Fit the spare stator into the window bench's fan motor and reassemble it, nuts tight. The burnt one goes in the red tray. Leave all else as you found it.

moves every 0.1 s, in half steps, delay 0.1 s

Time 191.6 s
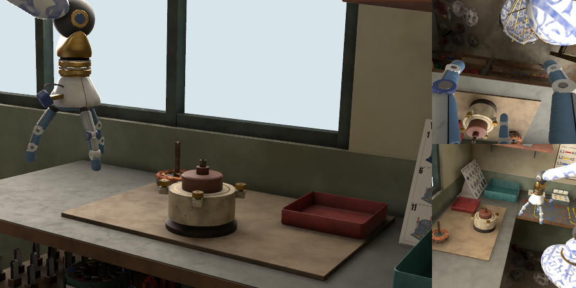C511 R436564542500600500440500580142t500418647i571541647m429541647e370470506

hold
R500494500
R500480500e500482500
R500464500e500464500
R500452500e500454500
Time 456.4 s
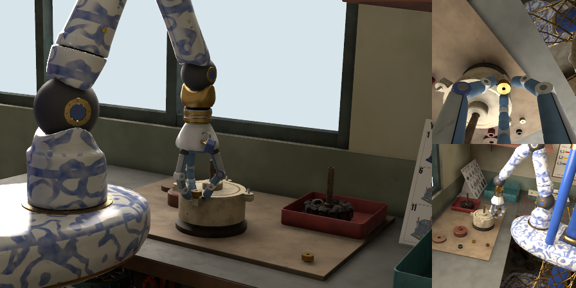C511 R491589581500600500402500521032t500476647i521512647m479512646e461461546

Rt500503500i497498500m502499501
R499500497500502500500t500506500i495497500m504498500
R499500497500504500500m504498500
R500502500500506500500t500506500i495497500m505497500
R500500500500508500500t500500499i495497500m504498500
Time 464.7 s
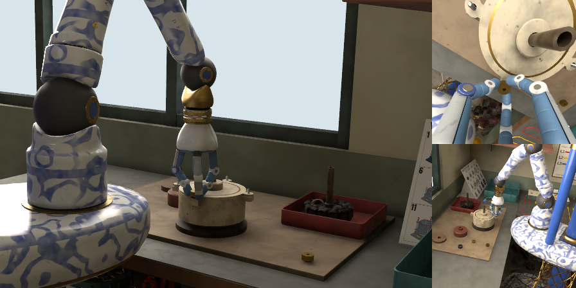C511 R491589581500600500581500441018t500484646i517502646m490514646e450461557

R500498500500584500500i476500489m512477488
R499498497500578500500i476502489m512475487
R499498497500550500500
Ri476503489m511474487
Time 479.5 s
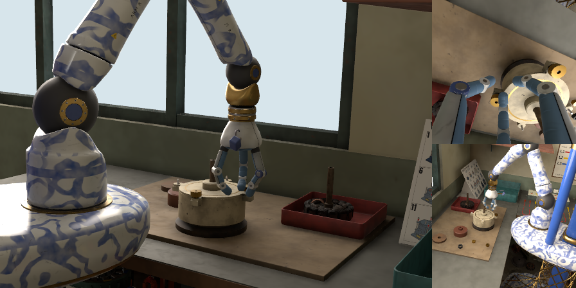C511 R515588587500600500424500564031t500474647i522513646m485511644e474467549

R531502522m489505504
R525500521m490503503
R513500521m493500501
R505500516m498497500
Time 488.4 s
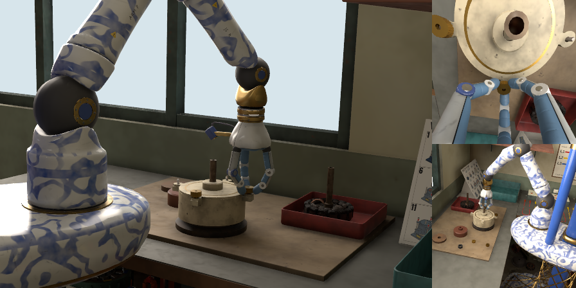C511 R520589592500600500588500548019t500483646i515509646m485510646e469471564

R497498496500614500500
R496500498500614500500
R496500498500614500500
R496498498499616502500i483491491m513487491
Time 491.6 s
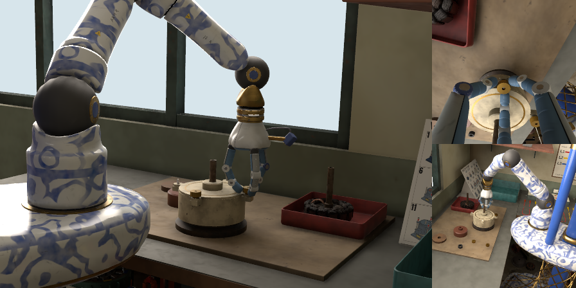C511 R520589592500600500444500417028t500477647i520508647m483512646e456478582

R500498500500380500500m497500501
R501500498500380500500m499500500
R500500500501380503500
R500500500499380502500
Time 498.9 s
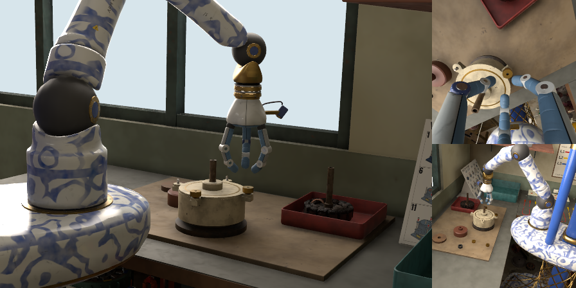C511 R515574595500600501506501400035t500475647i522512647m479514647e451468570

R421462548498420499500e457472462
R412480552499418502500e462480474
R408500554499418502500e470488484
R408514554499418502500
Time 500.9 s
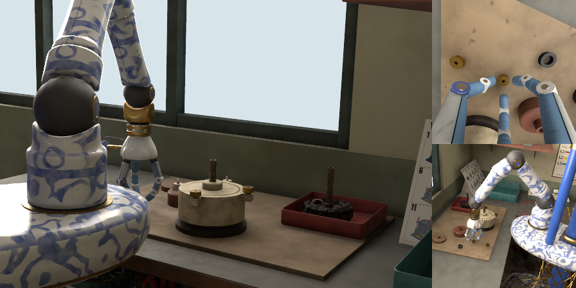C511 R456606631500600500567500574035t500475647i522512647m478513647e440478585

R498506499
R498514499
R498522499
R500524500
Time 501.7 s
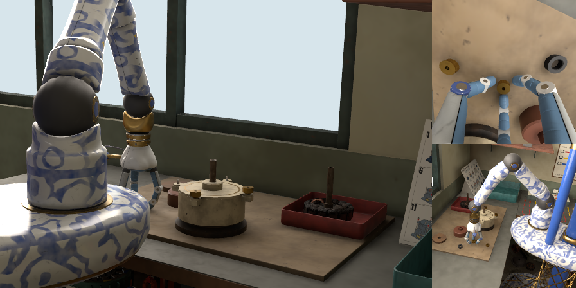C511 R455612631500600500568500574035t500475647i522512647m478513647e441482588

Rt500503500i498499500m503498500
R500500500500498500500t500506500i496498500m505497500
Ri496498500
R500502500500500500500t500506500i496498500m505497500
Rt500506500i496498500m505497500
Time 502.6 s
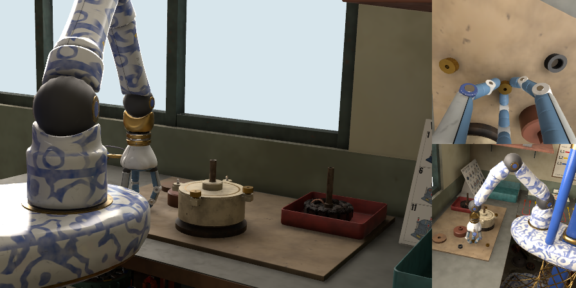C511 R456611631501600500567500574022t500483648i517510647m483510648e441481588

R502478501502488501500t500514493i484490491m516491490
R514462503500458500500t500514492i482490490m517490490
R527452506500426500500t500514493
R546446507500406500500t500513494
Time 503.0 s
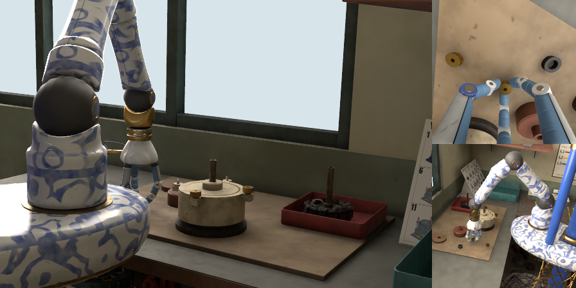C511 R457606631500600500551500586018t500486646i516510646m485509647e445477584

R564442508500394500500
R577444506500390500500e557486467
R584448501500390500500
R585452495498390499500
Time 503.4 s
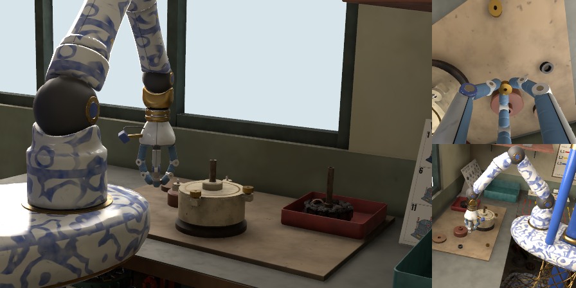C511 R471594632500600500476499597018t500485646i516510646m485509646e457474576

R588456489498388499500
R588460485500390500500
R589462480500390500500
R585466474500390500500
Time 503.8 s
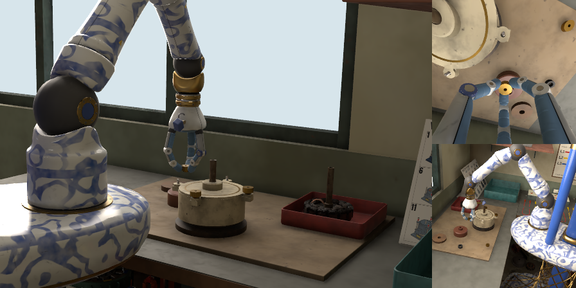C511 R489585630500600500413500550018t500485646i516510646m484509646e469473568

R578474470500392500500
R568480469500396500500
R556488469501408498500i483489491m517492491
R540498477501438498500
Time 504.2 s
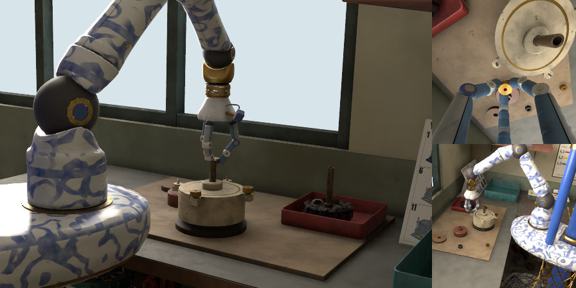C511 R505580624499600500403499475018t500485646i516510646m484509647e479474560

R525508484500470500500
R511508492
hold
hold
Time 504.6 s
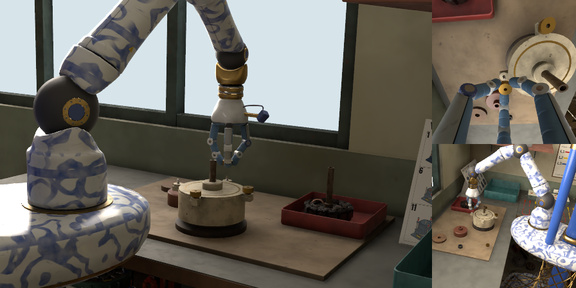C511 R509581621500600500410500456018t500485646i516509647m485509647e481475559

hold
R499508502
R501518503
R501524503
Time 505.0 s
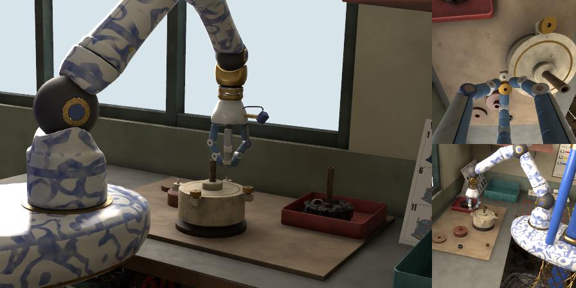C511 R509583621500600500410500456018t500485646i516509647m485509647e482476559

R500526500
R498524499
R500518500
Ri482490490
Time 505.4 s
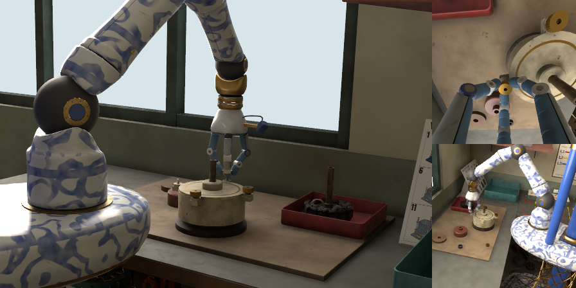C511 R509588621500600500410500456018t500485646i516509647m485509647e483478561

R500502500
hold
hold
R500502500500516500500
R498504499500534500500t500512494i483490490m516491492
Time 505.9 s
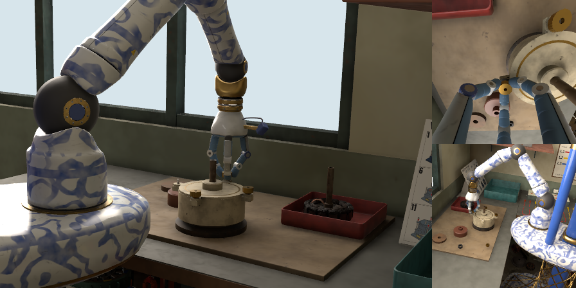C511 R509588621500600500410500457018t500485646i516509647m485509647e483478561

R498502499500564500500
R496502498500590500500
R496502498500602500500i483492491m515492492
R494502499500598500500
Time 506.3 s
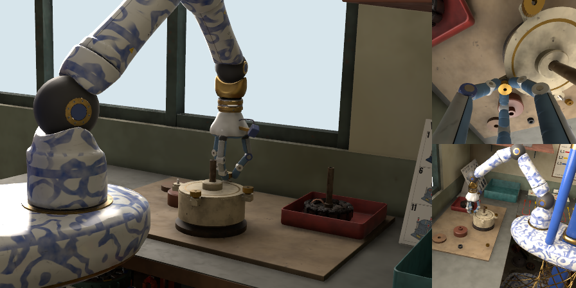C511 R509588621500600500400500507018t500485647i516508646m485509647e479477564

R494502499500564500500
hold
hold
hold
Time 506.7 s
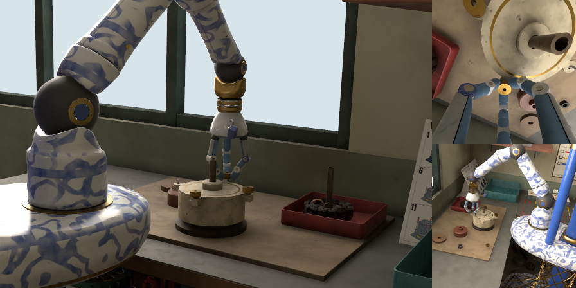C511 R509588621500600500410500544019t500484647i516509646m484508647e477476565

Rt500507497i492496496m508497496
Rt500501500i499500500m501500500
Rt500499500i501500500m499500500
R497502501t500499500i501501500m499501500
R504500505t500499499i502501500m499502500
R512496511t500499499i502502500m498502500
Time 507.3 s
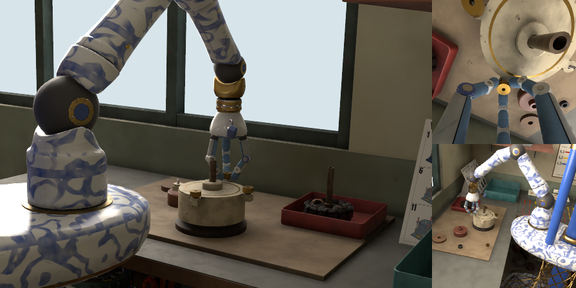C511 R509588621500600500410500543023t500481647i518509646m482509647e477476565

R510496524t500492499i507504500m494504500
R506498535t500493500i505504499m495503500
R514500540i502503499
R526500535i500501499m499501500
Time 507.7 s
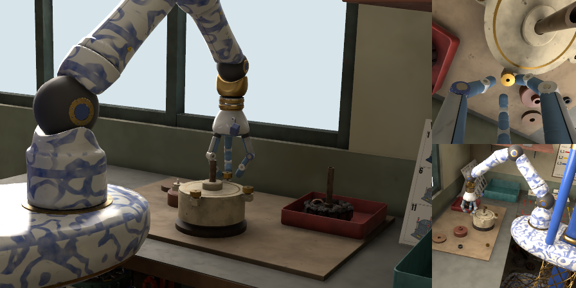C511 R511588628500600500410500543039t500474647i526515647m477512647e479480569

R541500513
R545500488i499499499
R529500464
R505502450500500500500i501496500e492478477
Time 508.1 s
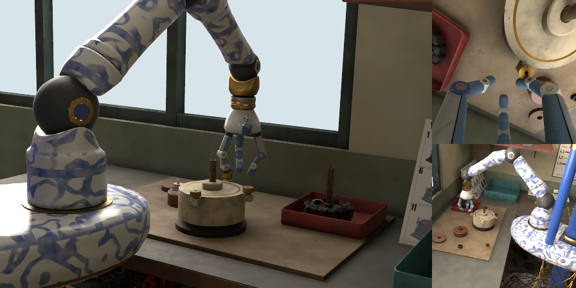C511 R519588627500600500410500543036t500474647i517518644m477512647e483482569

R481504455i507497503
R465504472i512501505
R459504491i516504506
R461504508i515508506
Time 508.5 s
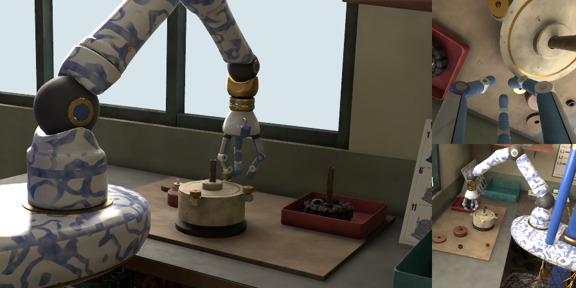C511 R514588621500600500410500544035t500474647i523508645m477512647e479478566

R472502526i510507504
R488500534i501504501
R509500537i493500499
R525500534i491498498
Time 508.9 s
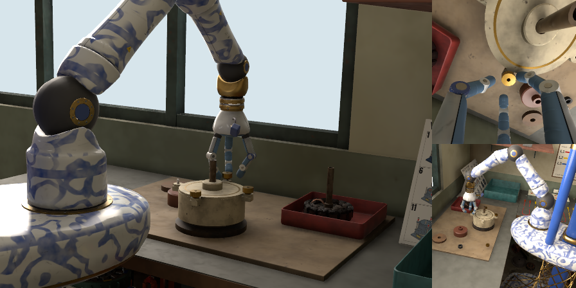C511 R511588628500600500410500543041t500474647i530516649m477512647e478480570

R541500513
R546500487i495497498
R529500464i497496499
R504502452i500496500
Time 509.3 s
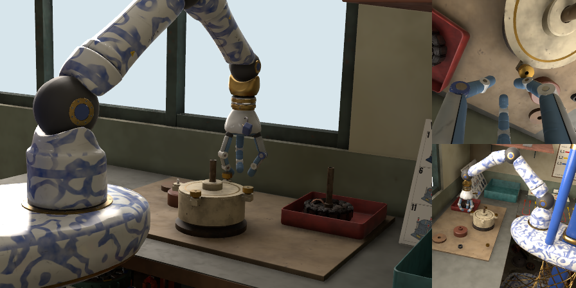C511 R519588627500600500410500544033t500474647i516515645m477512647e482482569

R480502457i505498502
R467502473i510500503
R461502492i512503504
R460502510i511507504
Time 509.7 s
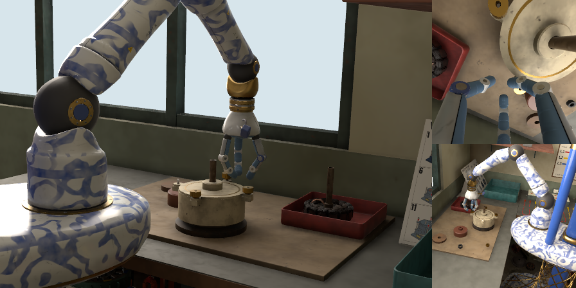C511 R514588621500600500410500544033t500474647i521506645m477512647e479478566

R472500526i508507503
R487500536
R507500538i499504500
R525500534i495502499
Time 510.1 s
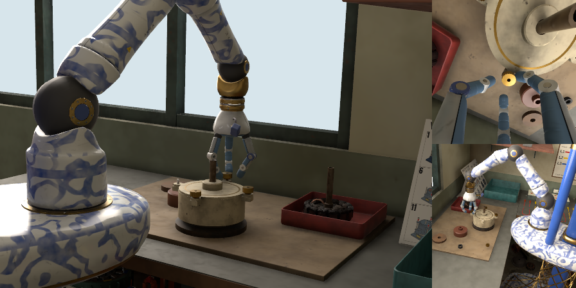C511 R511588627500600500410500543042t500474647i531515649m477512647e479480569

R542500514i493501498
R547502489i492498498
R528500465i494496498
R502502451i497495499
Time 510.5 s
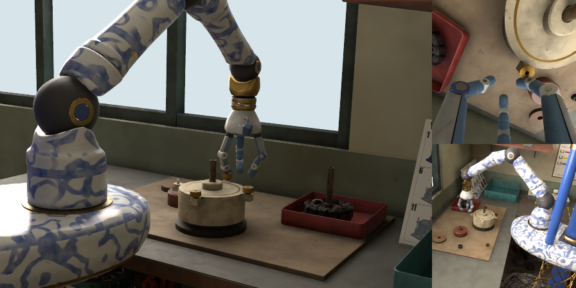C511 R519588627500600500410500544035t500474647i517518645m477512647e482482569

R480502454i503496501
R466502470i510500504
R459504491i514502505
R458504509i515506506
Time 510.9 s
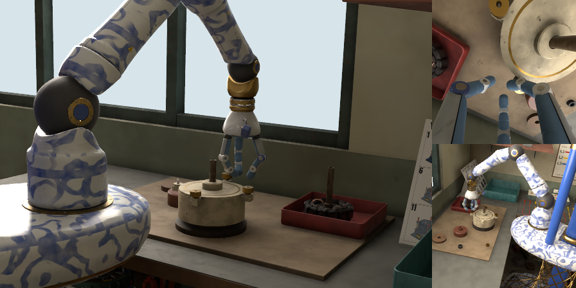C511 R515588621500600500410500544030t500474647i516504643m477512647e480478565

R469504527i514510506
R484502537i507512503
R506500540i500508501
R525500534i497504500
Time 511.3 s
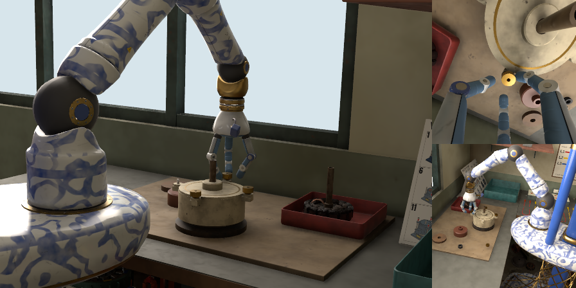C511 R511588627500600500410500543042t500474647i531516649m477512647e479480569

R541500513i496502499
R547500489i495499499
R528500465i495496498
R505502450i497494499
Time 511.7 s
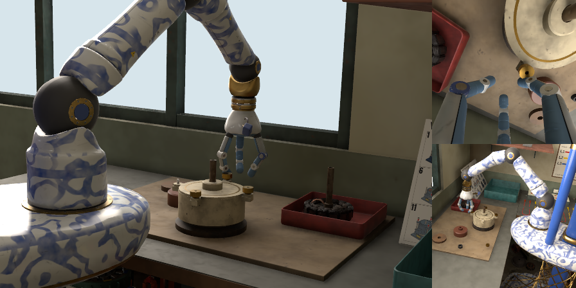C511 R519588628500600500410500544037t500474647i518521646m477512647e482483569

R480502454i503494501
R466502470i510498504
R459504491i514502505
R459504505i516506506
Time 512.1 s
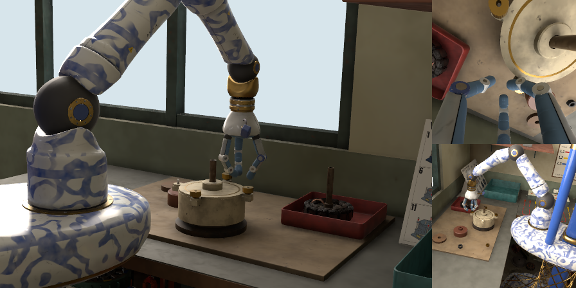C511 R515588621500600500410500544029t500474647i515503643m477512647e480478565

R463504505i516510506
R471502498i511511504
R484500491i500506500
Ri494502499
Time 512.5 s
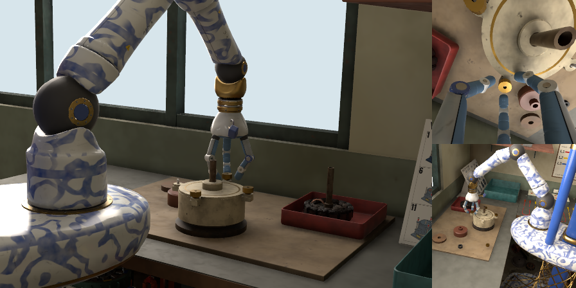C511 R509588621500600500410500543041t500474647i530513648m477512647e477476565

Ri492500499
Ri495499499
R502500501i497499499
R507500504
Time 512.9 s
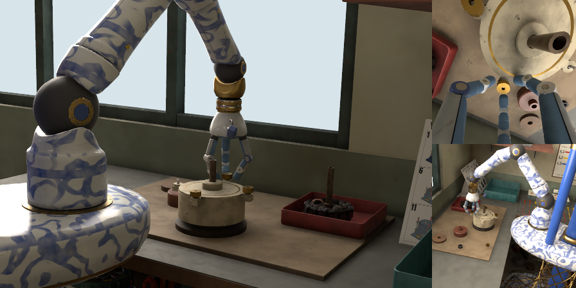C511 R509588621500600500410500543037t500474647i523514647m477512647e477476565

R513500509
R511500522
R505500532
R512498541
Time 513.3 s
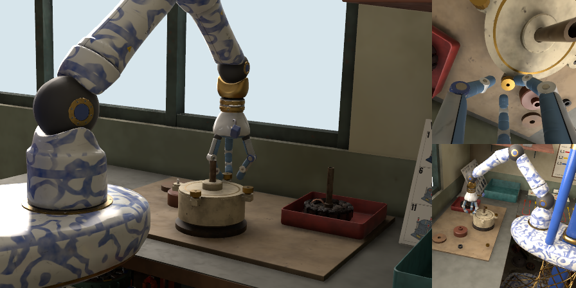C511 R511588625500600500410500543039t500474647i526515648m477512647e479479568

R526500535i496498499
R542500514i496497499
R547500489i497497499
R528500465
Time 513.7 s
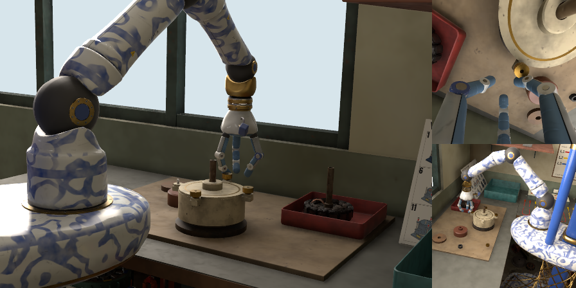C511 R518588629500600500410500543035t500474647i519516646m477512647e482483570

R504502452
R479502456i505497501
R465502472i509500503
R461502492i509503503
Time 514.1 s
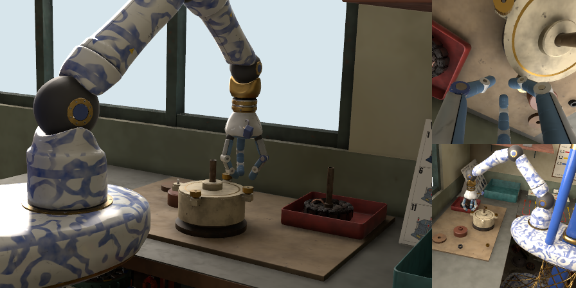C511 R516589621500600500410500543033t500474647i519508645m477512647e481479565

R465500510i507505502
R477500526i504505501
R490500535
R508500539i498502500
